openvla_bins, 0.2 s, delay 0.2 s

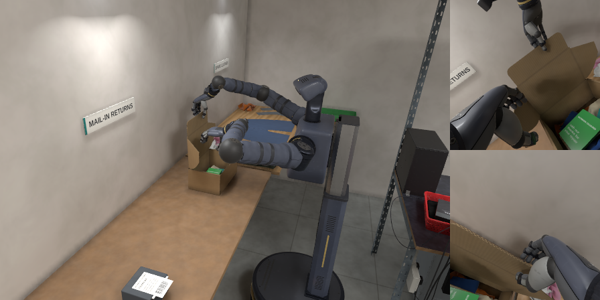R -140 -192 1814, -3 91 41, -91 -20 37, 27, tips 15 26 124, 21 68 125, 4 68 125, -13 68 121, -27 71 110. L -66 -29 1652, -32 73 61, 80 55 -25, 64, tips 15 -8 124, 21 -87 125, 4 -86 125, -12 -87 122, -27 -88 109. Base. Camera 1742, 3 -91 -41

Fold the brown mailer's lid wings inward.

131 128 127 128 125 127 105 128 126 128 128 130 128 128 130 128 128 130 128 128 130 128 131 127 147 137 123 146 200 128 130 128 128 125 128 128 126 128 128 125 128 128 125 127 128 128 128
